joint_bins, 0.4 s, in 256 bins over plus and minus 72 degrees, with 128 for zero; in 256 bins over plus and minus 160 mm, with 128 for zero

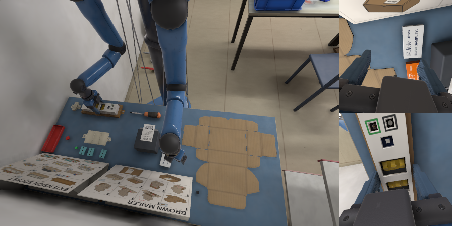R joints 0 -16 116 0 -100 -110, 338 -214 47, 0 0 -100, 94 35 0, 66. L joints 25 -1 113 0 -112 -25, 387 360 107, 0 0 -100, 0 -100 0, 94. Torso joints 744. Base. Camera 504 496 921, -34 -30 -89, -50 86 -10

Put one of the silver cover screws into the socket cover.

128 128 130 128 126 128 197 128 128 128 128 128 128 255 128 128 128 128
